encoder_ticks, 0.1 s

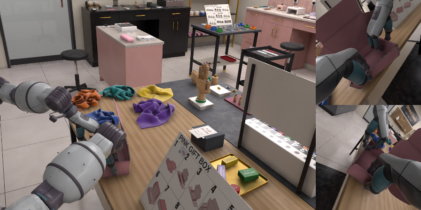R joints 15 34 -24 111 56 -70 -50, 514 -142 37, 16 -4 -99, 22 98 0, 20, tips 22 41 153, 30 82 155, 6 81 154. L joints 22 35 -51 123 12 -72 37, 465 23 51, 0 0 -100, -91 42 -1, 0, tips 24 -52 152, 29 -70 152, 5 -65 153. Torso joints 566. Base. Camera 223 -1066 794, 42 80 -44, 89 -45 3
2220,2431,1773,3311,2682,1251,1475,20,22,41,153,30,82,155,6,81,154,2303,2444,1465,3449,2189,1234,2464,0,24,-52,152,29,-70,152,5,-65,153,566,0,0,2048

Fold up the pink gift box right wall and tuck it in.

2247,2421,1746,3320,2615,1194,1521,12,22,51,151,29,74,153,6,77,153,2302,2441,1462,3440,2187,1237,2463,0,26,-85,136,29,-54,146,6,-56,148,564,0,0,2048
